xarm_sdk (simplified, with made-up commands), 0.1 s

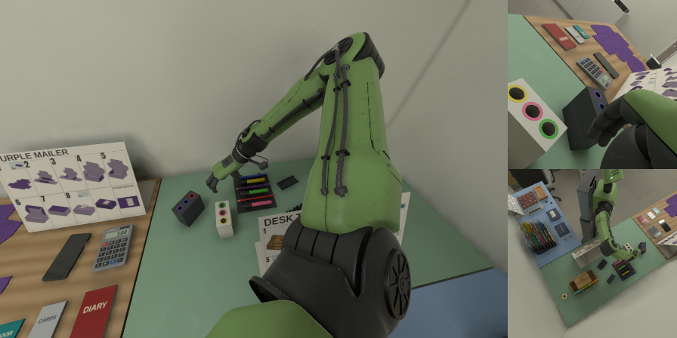R 446 -289 137, 15 0 -99, 44 90 6, 65, tips 15 7 124, 24 87 125, 6 87 125, -10 41 66. Base. Head -49 46. Camera 104 -61 637, 46 -52 -72, -75 -66 0
arm.set_servo_cartesian([445.5, -289.0, 137.0, 176.3, 7.7, 153.6])
arm.set_gripper_position(575)
arm.move_thumb(15.1, 6.9, 124.5)
arm.move_index(23.7, 86.8, 125.3)
arm.move_middle(6.1, 86.8, 125.1)
arm.move_ring(-9.8, 40.6, 66.1)
base.move(0.0, 0.0, 0.0)
head.move(-48.8, 45.9)

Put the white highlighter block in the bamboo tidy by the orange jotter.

arm.set_servo_cartesian([413.8, -245.3, 132.9, 178.2, 2.5, 147.4])
arm.set_gripper_position(584)
arm.move_thumb(15.2, 6.8, 124.4)
arm.move_index(23.8, 86.6, 125.3)
arm.move_middle(6.1, 86.3, 125.1)
arm.move_ring(-9.8, 40.7, 66.3)
